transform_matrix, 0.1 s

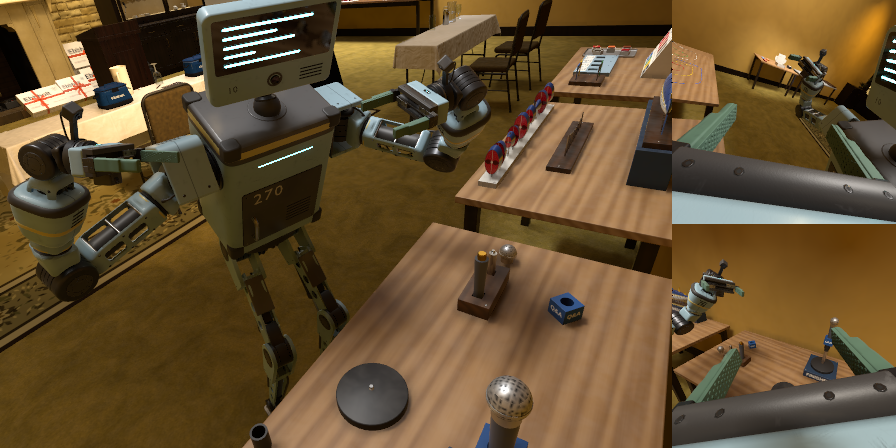R 349 -353 1329, 73 68 -7, 67 -68 30, 110. L 477 62 1313, -18 -98 -7, -96 16 21, 110. Base. Camera 1109 -493 1600, -71 46 -53, 60 79 -11
right matrix: -0.156 0.667 0.728 0.349 0.264 -0.682 0.682 -0.353 0.952 0.299 -0.070 1.329; gripper: 0.110
left matrix: 0.193 -0.964 -0.183 0.477 -0.104 0.165 -0.981 0.062 0.976 0.209 -0.068 1.313; gripper: 0.110
base: 0.000 0.000 0.000

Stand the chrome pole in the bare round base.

right matrix: -0.158 0.667 0.728 0.348 0.263 -0.682 0.682 -0.354 0.952 0.299 -0.068 1.329
left matrix: 0.193 -0.964 -0.183 0.477 -0.104 0.165 -0.981 0.062 0.976 0.208 -0.069 1.313
base: 0.032 -0.033 -0.012
